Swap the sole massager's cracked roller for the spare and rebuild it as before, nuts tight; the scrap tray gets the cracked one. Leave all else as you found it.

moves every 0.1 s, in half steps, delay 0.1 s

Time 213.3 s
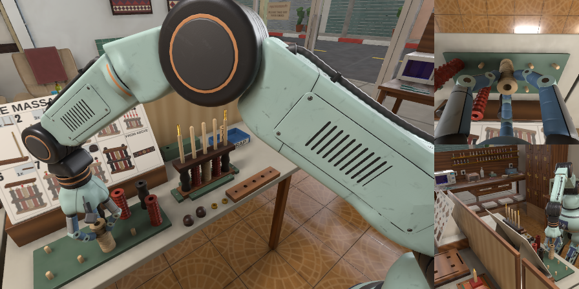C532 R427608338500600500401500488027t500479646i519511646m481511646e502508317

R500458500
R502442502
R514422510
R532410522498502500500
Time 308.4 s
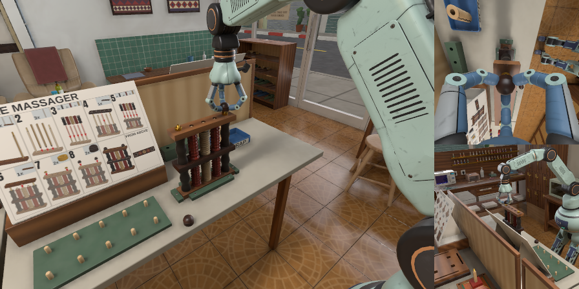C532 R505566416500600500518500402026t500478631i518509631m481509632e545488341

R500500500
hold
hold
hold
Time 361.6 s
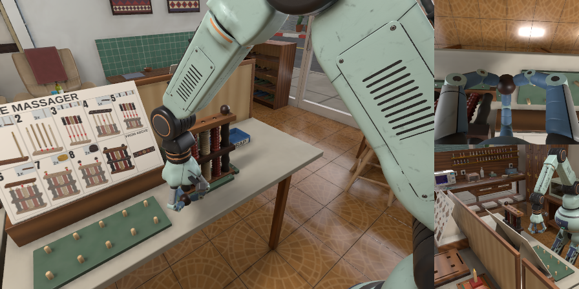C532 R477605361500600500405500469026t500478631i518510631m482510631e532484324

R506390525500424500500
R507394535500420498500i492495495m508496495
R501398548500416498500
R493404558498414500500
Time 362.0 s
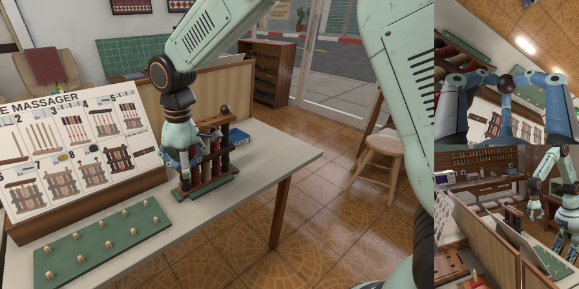C532 R478584366499600500432500427026t500478631i518509631m482510631e539479321

R482408567498412500500
R476418572500412500500
R476434568500410500500
R477448562500412500500
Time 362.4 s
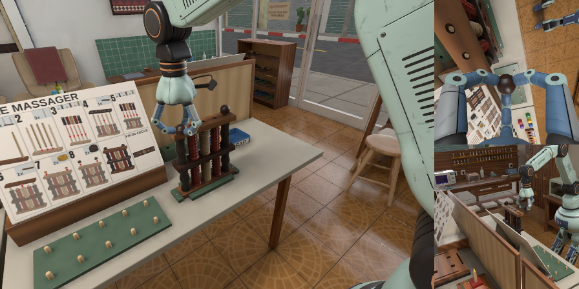C532 R475563380499600500490500400026t500478631i518509631m482510631e539481325

R481472547500430500500
R487498534502454500500
R493520519502472500500
R497530507500484502500t500504498i493497496m506496496
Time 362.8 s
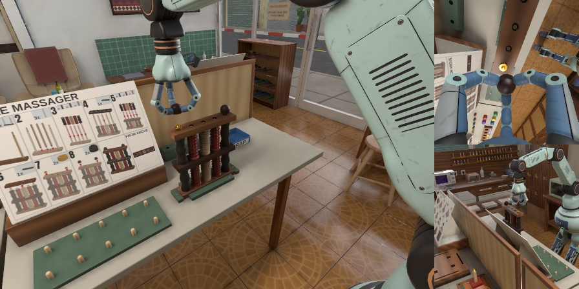C532 R471557391500600500543500410026t500478631i518509631m482510631e533487332

R500522500t500503499i495498498m505497498
hold
R500502500
Ri495497497
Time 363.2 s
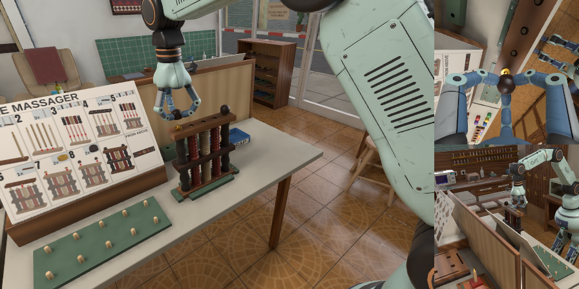C532 R471561391499600500548500412026t500478632i518510632m482510631e534487332

hold
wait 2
R498502500
R498506500
R498510500
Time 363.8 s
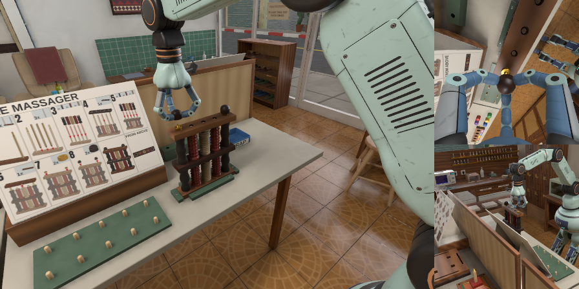C532 R471561391499600500547500412026t500478632i518509632m482510632e533487332

R500512500
R500512500
R498512500
R498512500
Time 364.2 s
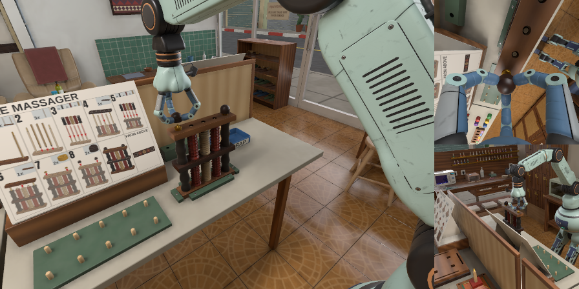C532 R471563391499600500547500412026t500478632i518509631m482510632e533488332

R498510500
R500510500
R500512500
R500512500
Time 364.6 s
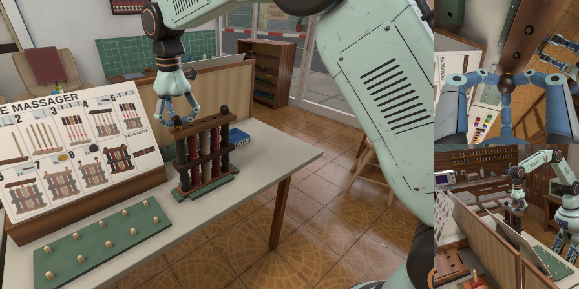C532 R471566391499600500547500412026t500478632i518509631m482510632e533488333

R500500500t500504498i495496497m506497496
Rt500505498i494496497m507497496
hold
hold
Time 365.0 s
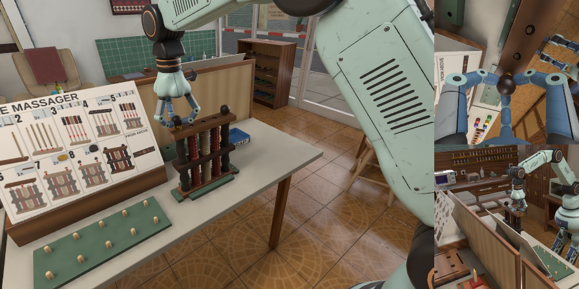C532 R471566391499600500547500412026t500478632i518509631m482509631e533488333

hold
hold
R502498500t500503498i495497498m505499498
R504498499
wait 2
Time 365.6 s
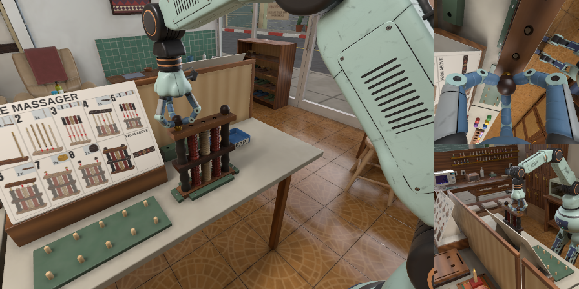C532 R471566391499600500547500412026t500478632i519509632m482509631e533488332

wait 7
R498502498
R498504498
R498504500
R500504500
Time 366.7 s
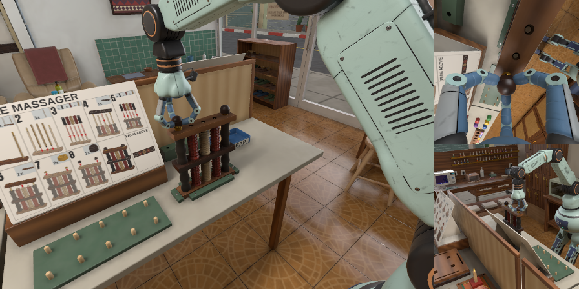C532 R471566391499600500547500412026t500478631i519509632m482509631e533488333

R500506500
R500508500t500504498i494496496m505498497
R500500500i493495496m506497497
R500498500
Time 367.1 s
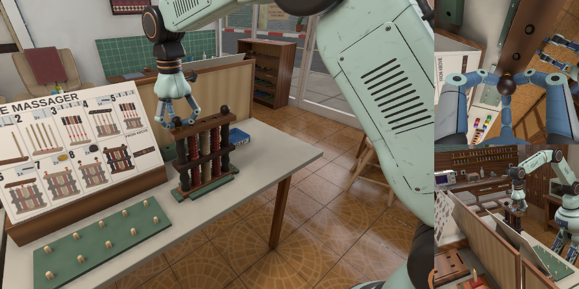C532 R471567391499600500547500412026t500478631i518509631m482509631e533488332

Rm506497497
Rt500505498i493496496
hold
hold
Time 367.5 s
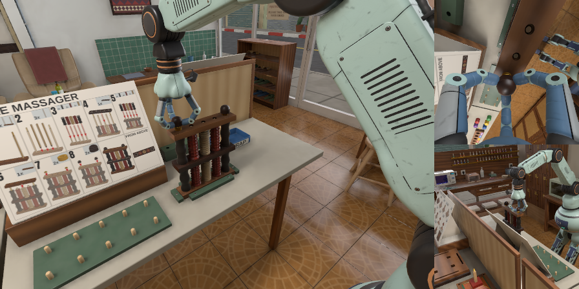C532 R471567391499600500547500412026t500478631i519509631m482509631e533488332

Rt500503498i494497497m504498498
hold
R500502502
R502502502
hold
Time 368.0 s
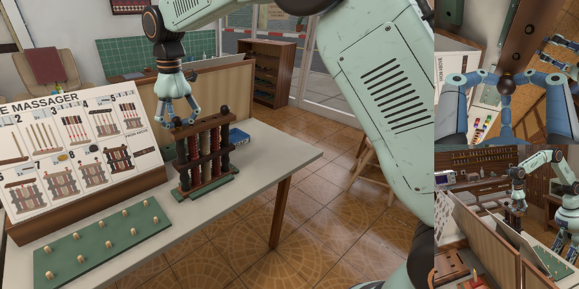C532 R471567391499600500547500412026t500478631i518509631m482509631e533488333

R502502500
R500502498
hold
R498502498
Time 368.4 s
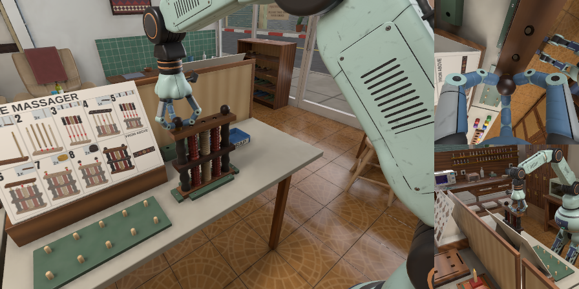C532 R471567391499600500547500412026t500478631i518509631m482509631e533488332

Rm504499498
R496502499t500504498i494496496m505499497
R496502501t500505498i493495496m506498497
R498502500t500506497i492495495m507497496
Ri491495495
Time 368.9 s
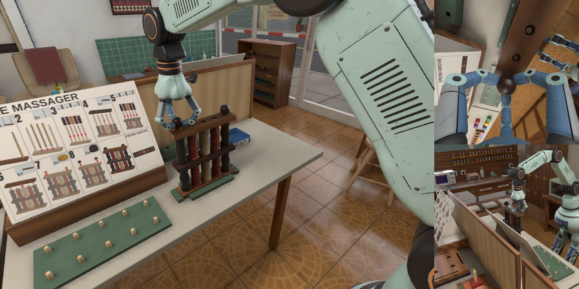C532 R471568391499600500547500412026t500478631i519509631m483509631e533489333

R500502500
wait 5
R500502500500548498500
R500502500500596498500
R498502500500614498500
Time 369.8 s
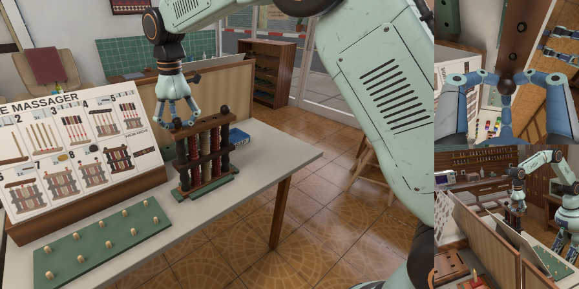C532 R471568391500600500525500403026t500478631i519509631m483509631e532489333

R500502500500618500500
R500502500500618500500
R500502500500616498500
R498502500500616498500
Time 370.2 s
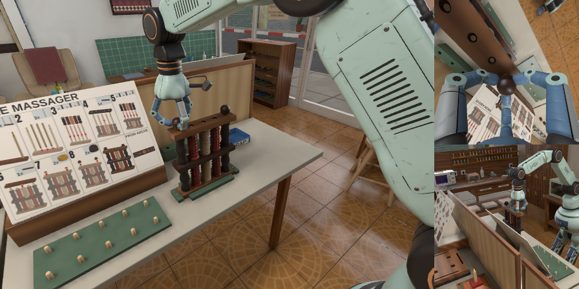C532 R471568391500600500433500426026t500478631i519509631m483509631e532489333

R498502500500616500500
R500502500500616500500
R500502500500616498500
R500502500500618498500
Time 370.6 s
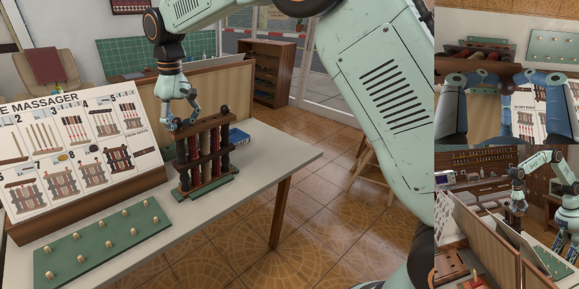C532 R471568392500600500400500503026t500478631i519509631m483509631e532489333

R500502498500618500500
R500502498500616500500
R500502498500616500500
R500502498500618500500
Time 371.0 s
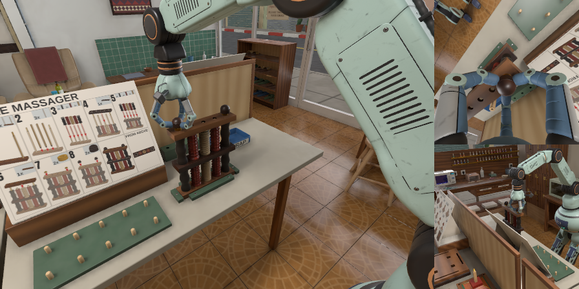C532 R471568392500600500439500579026t500478631i519509631m482509631e532489333

R500502498500616500500
R500502498500614498500
R498502498500614498500
R498502498500618500500
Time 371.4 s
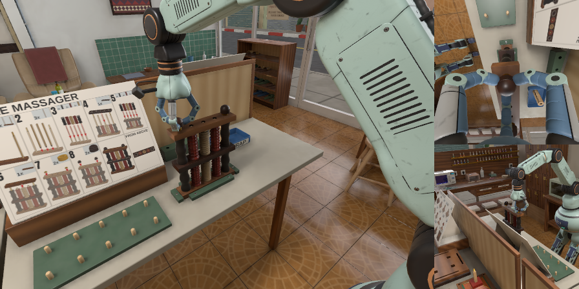C532 R471568392500600500520500598026t500478631i518509631m482510631e532489333

R500502498500618500500
R500502498500616500500
R498502498500616500500
R498502498500616498500
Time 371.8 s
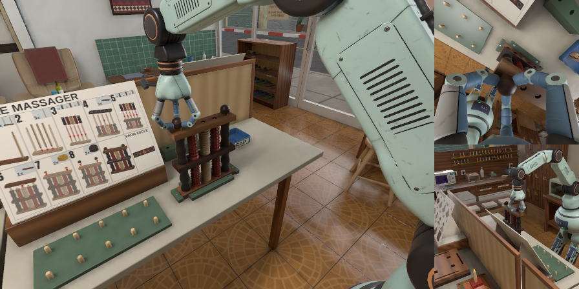C532 R471568391499600500583501556026t500478631i519509631m482510631e533488333

R498502498500616498500t500504498i493496496m505497498
R498502500502614500500t500501499i497498499m502499499
R500502498502606500500t500499500i501500500m499500500
R500502498500568500500t500497500i503502500m497502500
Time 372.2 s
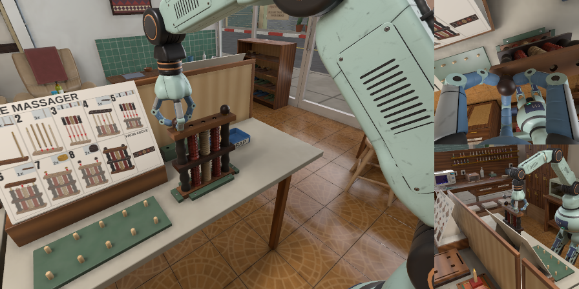C532 R471568391499600500597501474026t500478631i519509631m482510631e533488333

R498502500500526500500t500497500m497502500
hold
hold
R502496500500452500500m499501500
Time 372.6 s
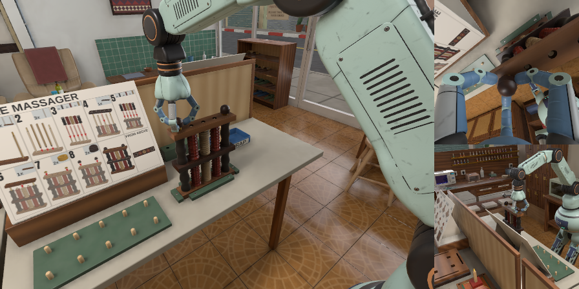C532 R471568391499600500589501455033t500475631i522511631m479511631e533488333

R502494502500406500500t500499501i501501501m498501501
R500496502500390500500i501502501
R500498500500386500500
R500500500498386500500m499501501
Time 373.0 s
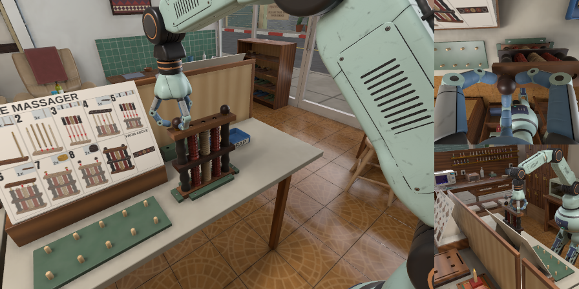C532 R471567391500600500596500529036t500474632i522513632m478512632e533488332

R500500502498388500500
R500500502500388500500
R500500500500388502500
R498500500500388502500
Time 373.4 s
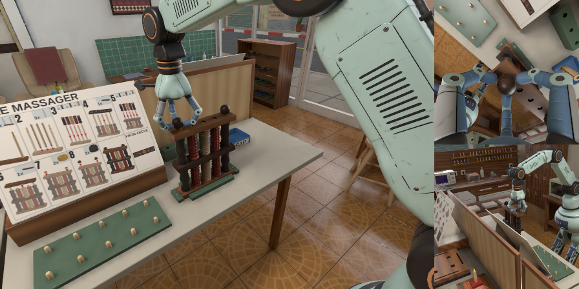C532 R471567391500600500542500591036t500474632i522513632m477513632e533488333

R498500502500388500500
R500500500500388500500
R500500500498388500500
R500500500498388500500
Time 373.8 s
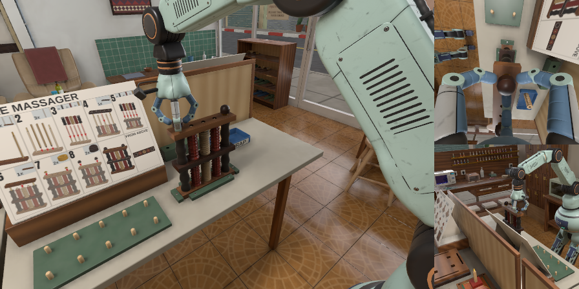C532 R471567392500600500470500595036t500474632i522513632m477513632e533488333

R498500500500388500500
R498500500500388500500
R500500500500388500500
R500502500500388500500
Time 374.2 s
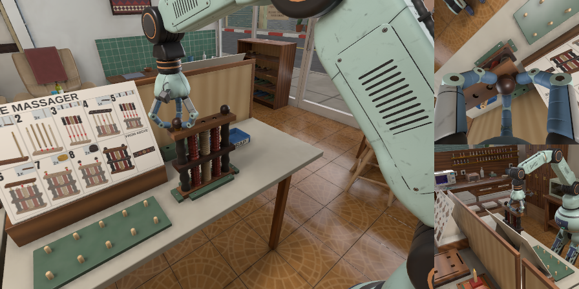C532 R471567392500600500405500530036t500474632i522513632m477513632e532489333

R500500498500388500500
R500500498498388500500
R500500498498388502500
R500500500500390502500
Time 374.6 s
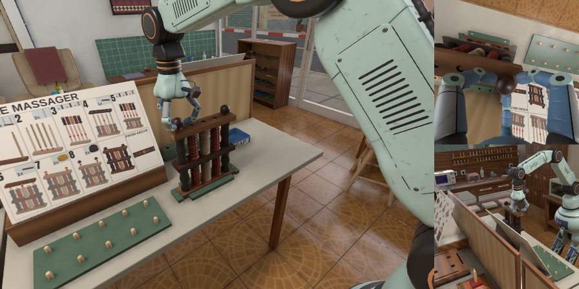C532 R471567391500600500414499449036t500474632i522513632m477513632e532489333

R500500500500386500500
R500500498500386500500
R500500498500388500500t500505500i496498500m504498500
R500500500500390502500
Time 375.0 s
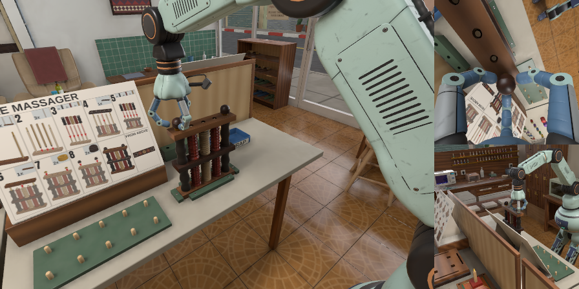C532 R471567391500600500481500402035t500475632i522513632m478513632e532489333

R500500500500392502500i496498500m504498500
R502500500500412500500t500499500i501500500
R500500500500444500500t500502499i497497498m503498498
R498500500500514500500t500505496i493495495m507496495
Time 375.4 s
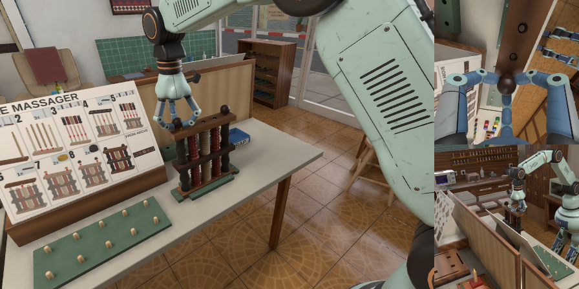C532 R471567391500600500543500410029t500477632i520511632m482511632e532489333

R500500500500580500500t500506497i491495495m508495495
R500500500500612500500t500504498i492496496m505497497
R500498500500618498500t500504498i492496496m505497497
R500498500500618498500t500505497i491496495m507497496
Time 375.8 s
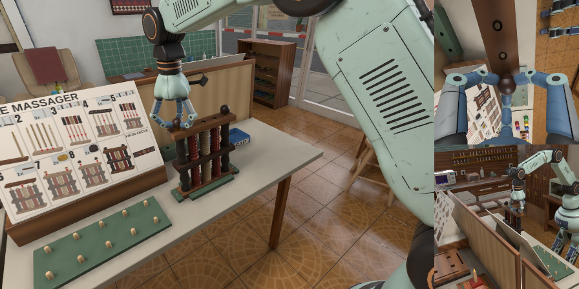C532 R471567391499600500484500401026t500478632i519510632m483510631e533489333

R500500500502616500500t500506497i490495494m507496496
R500500500502616500500
R500498500500618500500
R500498500498616500500
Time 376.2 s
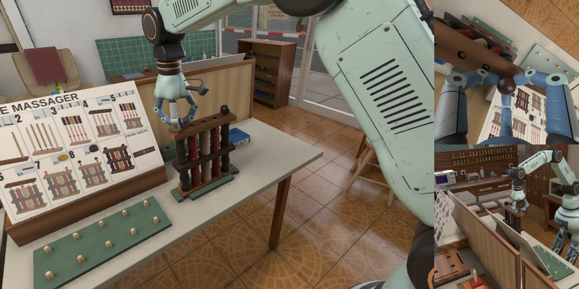C532 R471567392500600501409500459026t500478632i518510632m483509631e532489333

R500500500500616500500
R500500500500616498500
R500498498500616498500
R500500500500618500500
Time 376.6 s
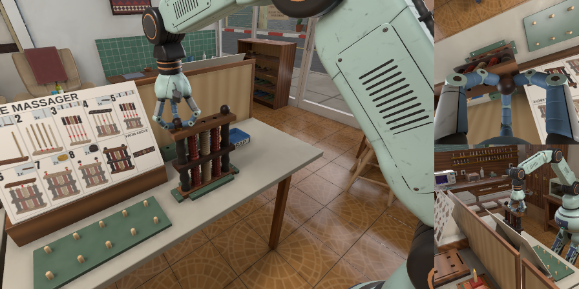C532 R471568392500600500406500533026t500478632i518510631m483509631e532489333

R500500498500616500500
R500500498500616500500
R500500498500616500500
R500500498500616500500
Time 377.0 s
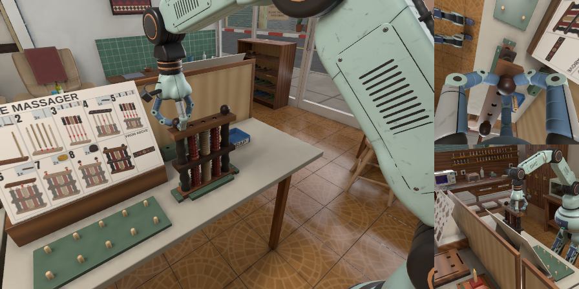C532 R471568392500600500476500597026t500478632i518510631m482509631e533489333

R498500498500616500500
R498500498500616500500
R500500498500618500500
R500500498500618498500
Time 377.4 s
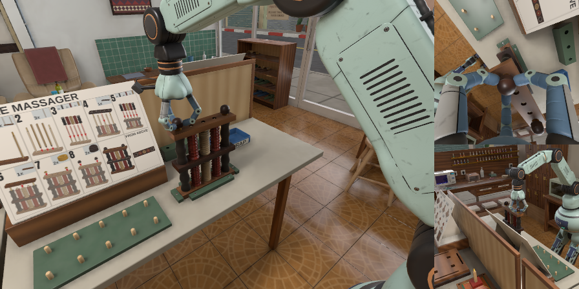C532 R471568392499600500550500587026t500478632i518511631m482509631e533489333

R498500498500616498500
R498500498502616500500t500506496m508497496
R500498498502614500500t500504497i494496496m506498497
R498498498500616500500t500501499i498498499m502499499
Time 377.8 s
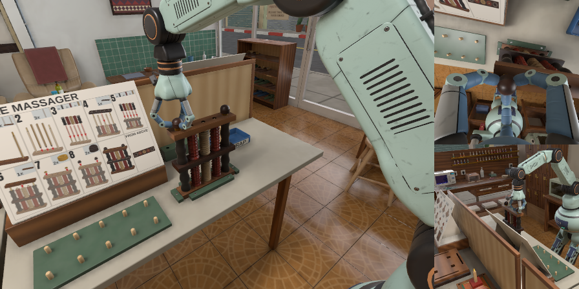C532 R471568391500600500600500507026t500478632i518511632m483510631e533488333

R498500500500602500500t500499500i500501500m499500500
R500500500500520500500t500496500i502502500m497501500
R500500500500432500500t500496500i502502500m496501500
R500500502500392500500
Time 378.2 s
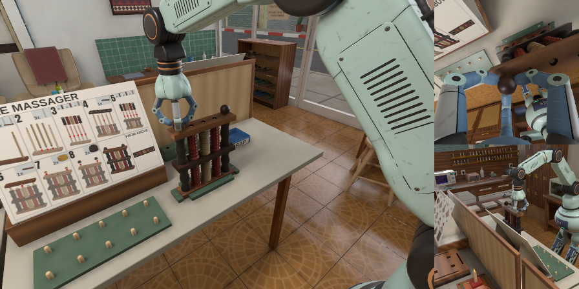C532 R471568391499600500598501480030t500476632i520512632m481510631e533488333

R500500502500384500500
R500500500500384500500
R500500500500384500500i501500500m499501500
R500500502500384502500t500500501m499502501
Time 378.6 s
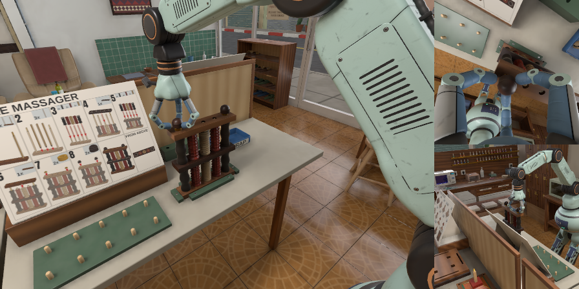C532 R471568391500600500579500562034t500474632i521513632m479511631e532489333

R500500502498384502500i501500500
R500500500498382500500m499501501
R500500500500384500500
R500500500500384500500
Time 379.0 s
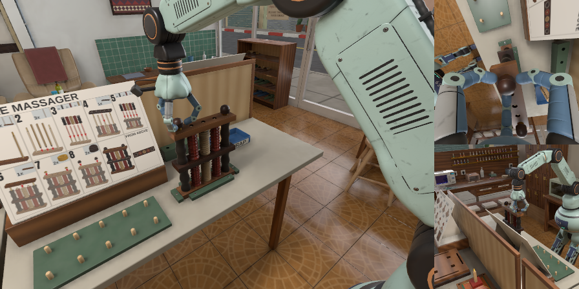C532 R471568392500600500492500600036t500474633i522513632m478513632e532489333

R500500500500384500500
R498500500500384500500
R498500500500382502500
R498500500498384500500
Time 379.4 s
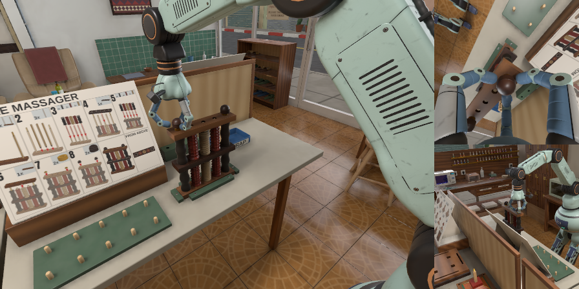C532 R471568392500600500425500566036t500474633i522513632m477513632e532489333

R500500500500384500500
R500500500500384500500
R500500498500384500500
R500500498500384500500
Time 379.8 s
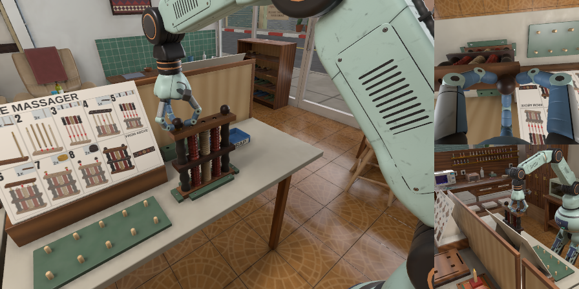C532 R471568392500600500403500475036t500474633i522513632m477513632e532489333

R500500498500384500500
R500500500498382500500
R500500500498382500500
R500500500500384502500
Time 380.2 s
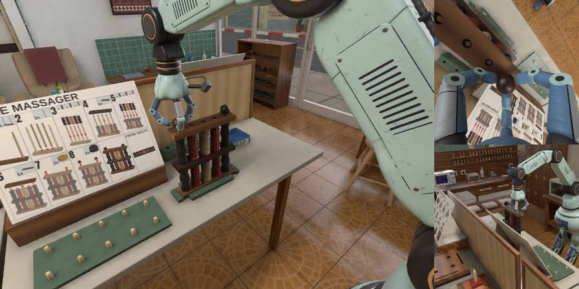C532 R471568391500600500458500409036t500474633i522513632m477513632e532489333

R500500498500384502500t500505500i496498500m504498500
R502500498500384500500
R502500500500394500500t500505500m504498500
R500500500500432500500t500499499i500499500m501500500
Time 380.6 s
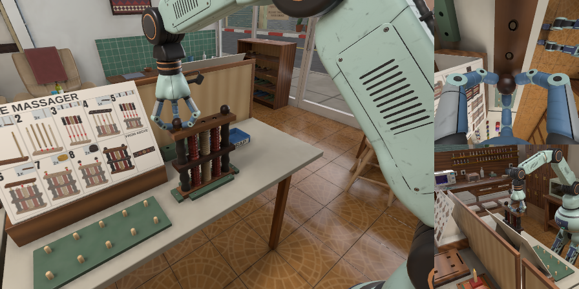C532 R471568391500600500540500408029t500477633i519512632m481511632e532489333

R500500500500476500500t500502498i497497498m503498498
R500500500500496500500t500505496i493495495m507496495
R500500500t500504498i495497497m505497497
R500498500500508500500t500504498i494497497m505497497
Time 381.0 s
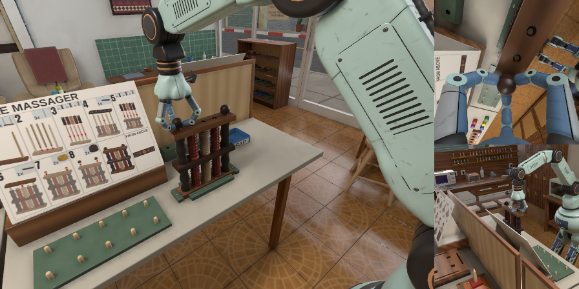C532 R471568391500600500550500413026t500478632i518511631m482510631e532489333

R500498500500548500500
R500498500500592500500
R500500500500614500500i494496496m505497497
R500500500502618500500t500505497i492496495m506497496
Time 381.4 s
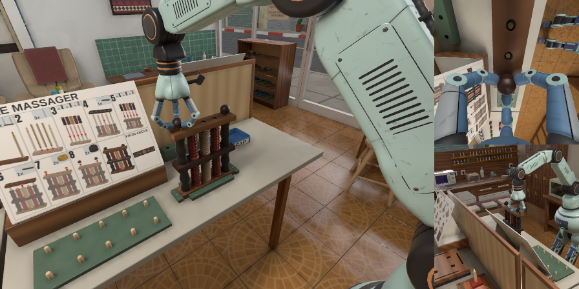C532 R471568391500600500506500400026t500478632i519511632m483510631e532489333

R500498500500618498500t500506497i491495495m507496496
R500498500500616500500i491495495m508496496
R498498500500616500500
R500498500500616500500
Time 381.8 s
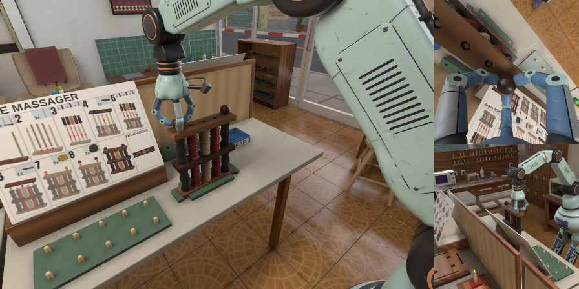C532 R471568392499600500420500440026t500478632i518510632m483510631e532489333

R500500500500616498500
R500500500500616498500
R500500500500616500500
R500500500500616500500
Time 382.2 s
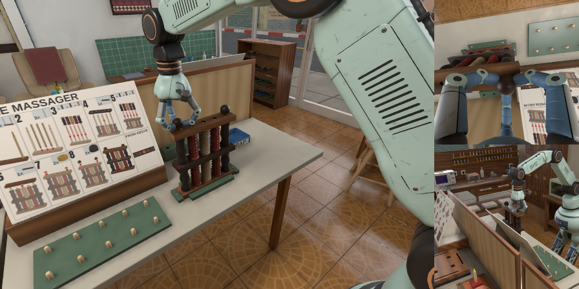C532 R471568392500600500401500512026t500478632i518510632m483510631e532489333

R500498498500618500500
R500500498500618500500
R500500498500618500500
R500500498500616498500
